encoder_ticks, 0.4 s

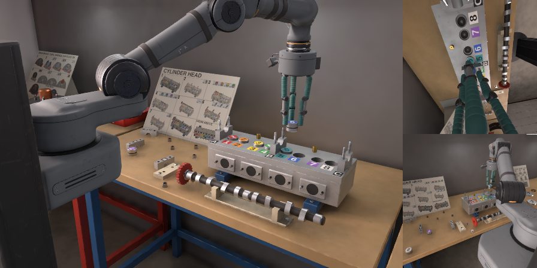R joints 7 22 53 47 -28 95 2, 645 -257 1041, 1 0 -100, -86 -51 -1, 34. Torso joints 821. Base. Camera -318 -641 1359, 75 56 -34, 60 -80 0
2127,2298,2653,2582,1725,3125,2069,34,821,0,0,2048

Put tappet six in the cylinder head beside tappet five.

2122,2346,2723,2606,1774,3000,2079,23,821,0,0,2048
